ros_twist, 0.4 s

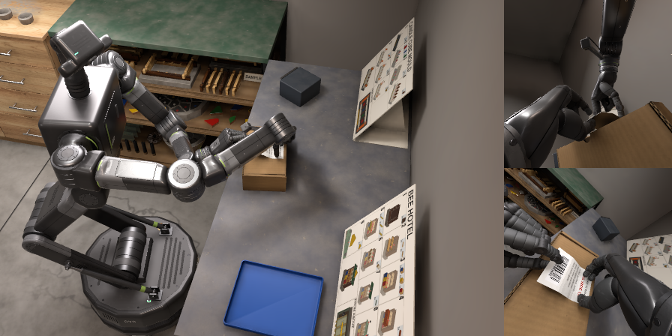R 608 -1 90, 1 2 -100, 13 99 2, 35, tips 15 22 124, 24 72 125, 6 72 125, -10 40 66, -21 39 60. L 522 6 103, 95 23 -21, -19 -12 -98, 2, tips 15 -36 123, 16 -60 124, 7 -45 64, -10 -42 58, -22 -41 52. Base. Camera 573 -1115 1250, -3 66 -75, 100 3 -2

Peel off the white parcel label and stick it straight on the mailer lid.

right_twist: {linear: {x: 0.000, y: 0.001, z: 0.000}, angular: {x: 0.00, y: 0.00, z: 0.00}}
right_gripper: {position: 0.037}
right_thumb: {thumb_x: 0.000, thumb_y: -0.003, thumb_z: -0.001}
right_index: {index_x: 0.000, index_y: 0.000, index_z: 0.000}
right_middle: {middle_x: 0.000, middle_y: 0.000, middle_z: 0.000}
right_ring: {ring_x: 0.000, ring_y: 0.000, ring_z: 0.000}
right_little: {little_x: 0.000, little_y: 0.000, little_z: 0.000}
left_twist: {linear: {x: 0.002, y: 0.000, z: 0.001}, angular: {x: 0.00, y: 0.00, z: 0.00}}
left_gripper: {position: 0.018}
left_thumb: {thumb_x: 0.000, thumb_y: 0.019, thumb_z: 0.003}
left_index: {index_x: -0.002, index_y: -0.002, index_z: 0.003}
left_middle: {middle_x: -0.002, middle_y: 0.003, middle_z: 0.021}
left_ring: {ring_x: 0.000, ring_y: 0.000, ring_z: 0.011}
left_little: {little_x: 0.002, little_y: 0.007, little_z: 0.009}
cmd_vel: {linear: {x: 0.000, y: 0.000}, angular: {z: 0.000}}
